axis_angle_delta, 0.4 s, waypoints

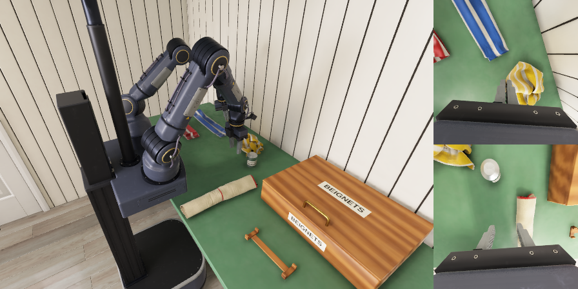R 413 -169 181, 0 0 -100, 0 -100 0, 47. L 581 148 157, 20 0 -98, 84 -52 17, 2. Base. Camera -136 -897 794, 44 71 -55, 85 -53 -1

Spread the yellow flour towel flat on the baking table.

right position: 0.0 0.0 0.0
left position: -0.7 0.4 0.5; rotation: -0.19 0.06 0.98 15.9; gripper: 0.2
base: 0.0 0.0 0.0
